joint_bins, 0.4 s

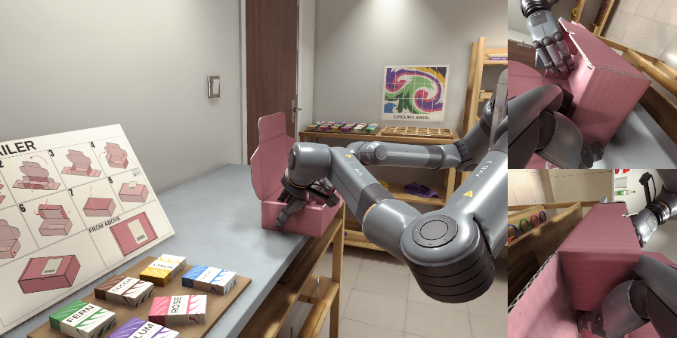R joints 14 49 -32 120 62 -34 -69, 572 -91 881, 74 19 -65, -12 98 15, 0, tips 17 35 124, 24 50 124, 6 50 122, -13 51 120. L joints 24 52 -36 122 52 -56 -39, 560 120 889, 51 10 -85, -10 99 5, 6, tips 17 -38 122, 25 -60 124, 6 -61 124, -14 -63 121. Torso joints 632. Base. Camera 208 938 1240, 45 -86 -24, -89 -46 -1

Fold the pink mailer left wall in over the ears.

128 128 128 128 128 128 128 0 128 128 128 128 128 128 128 128 128 128 128 128 95 125 130 138 75 174 119 0 128 126 128 128 129 128 128 129 128 128 129 128 128 128 128 128
